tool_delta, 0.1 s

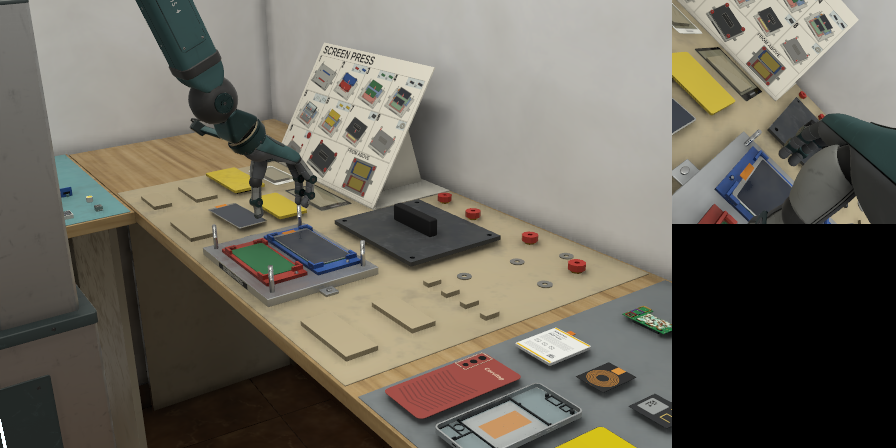R -112 480 1336, 2 100 1, 82 -2 58, 70, tips 15 4 125, 21 88 125, 4 90 126. Base. Camera 568, -1 36 93, 100 3 0

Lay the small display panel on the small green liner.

R501500500500500500502t500500499i500503500m500501500 B500500500
